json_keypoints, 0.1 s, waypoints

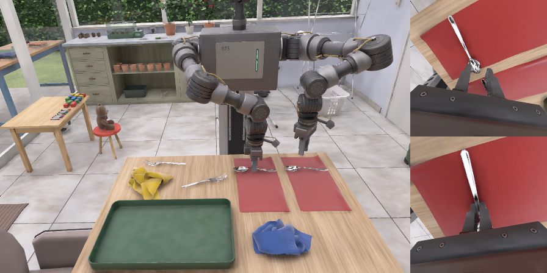R 399 57 21, 0 0 -100, 100 4 0, 6. L 420 250 123, 0 0 -100, 82 -58 0, 30. Base. Camera 1459 -66 756, -88 -7 -48, -6 100 -4
{"right": {"points": [398.9, 56.7, 140.6, 385.8, 56.3, 20.6, 411.9, 57.3, 20.6]}, "left": {"points": [420.1, 249.7, 242.5, 440.2, 235.6, 122.4, 399.4, 264.3, 122.6]}, "base": [0.0, 0.0, 0.000]}

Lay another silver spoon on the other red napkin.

{"right": {"points": [398.7, 55.5, 140.7, 373.7, 54.7, 20.7, 423.8, 56.6, 20.7]}, "left": {"points": [420.3, 249.2, 242.4, 440.5, 235.2, 122.3, 399.5, 263.7, 122.5]}}
